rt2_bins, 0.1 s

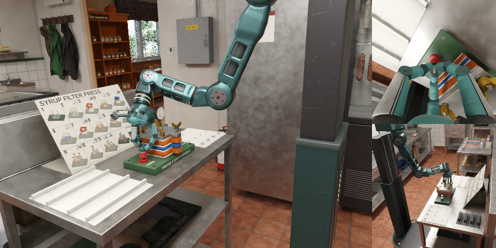R 444 179 79, 0 2 -100, 12 -99 -2, 8, tips 0 -11 151, 11 6 151, -11 6 152. Base. Camera -231 902 435, 53 -80 -27, -84 -54 -4

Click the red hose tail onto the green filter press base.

0 128 127 126 128 128 128 255 129 127 129 130 129 128 126 129 129 128 128 128
